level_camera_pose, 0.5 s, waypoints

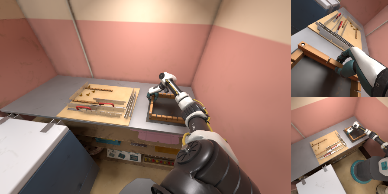R 65 555 632, -4 100 -3, -98 -3 17, 13, tips 15 32 124, 24 60 126, 7 60 125, -10 43 56, -22 42 51. Base. Head -45 38. Camera 630, 1 64 77, 100 -2 0
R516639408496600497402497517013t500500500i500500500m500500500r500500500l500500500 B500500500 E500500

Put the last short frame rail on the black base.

R517640408496600497402497517000t503519494i498489496m499491496r500499500l501499501
